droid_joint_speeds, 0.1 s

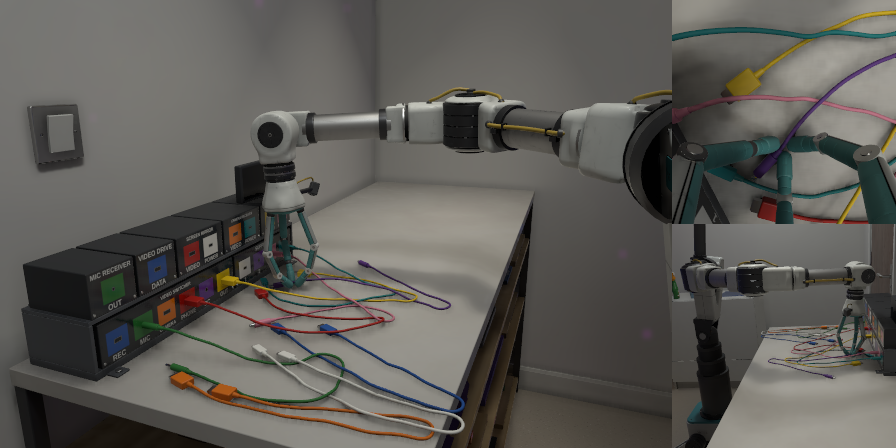R joints 101 47 -97 62 -87 92 68, 665 -353 16, -7 -3 -100, -60 80 2, 7, tips 0 -11 200, 9 5 200, -7 4 200. Torso joints 244. Base. Camera 199 548 393, 37 -89 -25, -93 -38 -1

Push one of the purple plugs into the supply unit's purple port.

[0.00, 0.00, 0.00, 0.00, 0.00, 0.00, 0.00, 0.98, 0.000, 0.000, 0.000, -0.013, -0.007, -0.003, -0.023, 0.009, -0.004, 0.000, 0.000, 0.000, 0.00]
